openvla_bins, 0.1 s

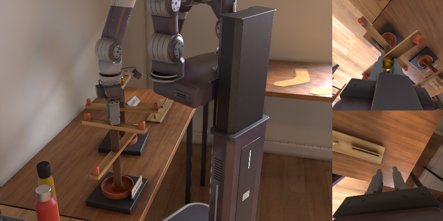R 29 -149 2060, 1 90 44, -23 -42 88, 30. L -166 24 1246, 1 90 43, -34 -40 85, 29. Base. Camera 856, -1 -90 -43

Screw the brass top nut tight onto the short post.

128 128 128 128 128 128 81 128 129 129 128 167 148 1 128 128 128
